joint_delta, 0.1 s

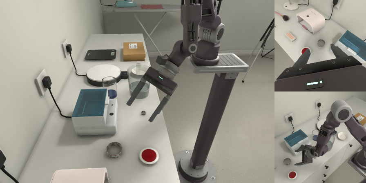R joints -39 38 22 127 44 -37 125, 445 317 151, 58 39 -72, 75 -59 29, 85. Camera 487 798 570, -5 -82 -58, -100 6 0

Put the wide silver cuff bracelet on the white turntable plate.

R531606572479474335675500
